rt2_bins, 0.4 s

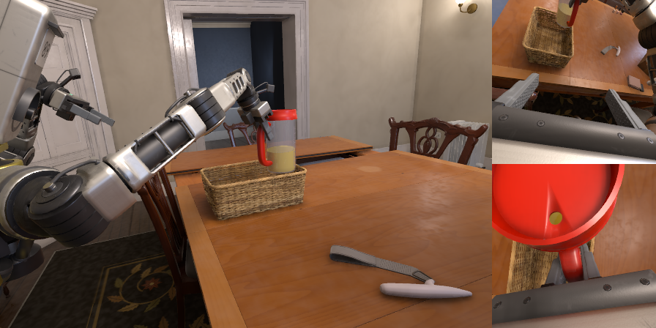R 671 -302 348, 41 -23 -88, -44 -90 2, 21. L 353 77 446, 42 -72 -56, -80 -58 15, 110. Camera -187 -661 506, 86 44 -26, 44 -89 -7

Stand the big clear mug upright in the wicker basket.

0 131 131 62 128 128 136 255 128 128 128 128 128 128 0
